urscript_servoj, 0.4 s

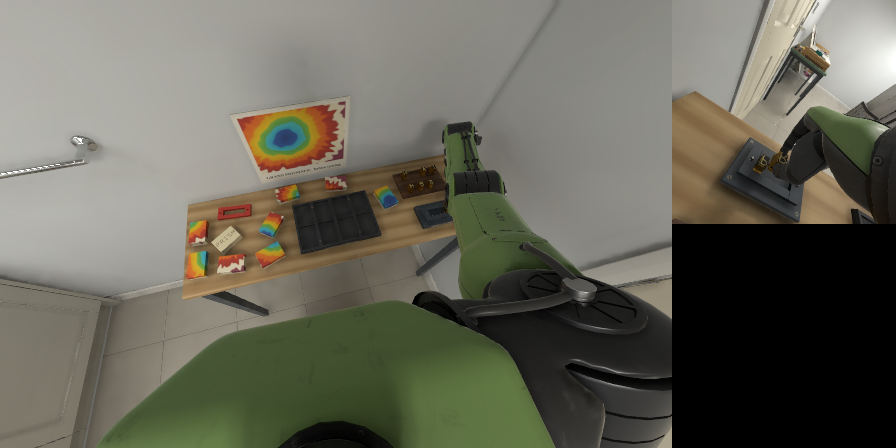R joints 48 28 27 -112 151, 452 -476 87, 0 -2 -100, -100 -5 1, 7, tips 15 31 124, 15 61 125, 7 44 63, -10 42 56. Torso joints 859. Base. Head -11 63. Camera 112 -12 734, 45 -9 -89, -19 -98 0
servoj([0.8381, 0.4860, 0.4689, -1.9467, 2.6278])
rq_move(238)
set_thumb([0.015, 0.031, 0.124])
set_index([0.015, 0.061, 0.125])
set_middle([0.007, 0.044, 0.063])
set_ring([-0.010, 0.042, 0.056])
set_torso([0.859])
set_base([0.000, 0.000, 0.0000])
set_head([-0.1904, 1.0950])

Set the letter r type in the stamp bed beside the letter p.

servoj([0.8272, 0.4881, 0.5056, -1.9759, 2.6262])
rq_move(255)
set_thumb([0.016, 0.042, 0.121])
set_index([0.017, 0.051, 0.122])
set_torso([0.825])
set_base([0.000, 0.000, -0.0002])
